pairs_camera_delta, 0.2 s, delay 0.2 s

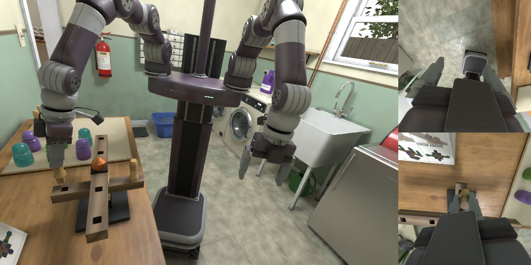R -389 74 497, -31 90 32, -62 -45 64, 22. L 170 122 509, -15 88 45, -98 -18 2, 94. Base. Camera 1351, 15 -88 -45

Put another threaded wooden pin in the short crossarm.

R: position x=+15 y=+9 z=-11 rotation rx=-0.5 ry=-0.1 rz=-0.3 grip=-21 | L: position x=+0 y=+0 z=+0 | base forward=+0 left=+0 turn_left=+0.0
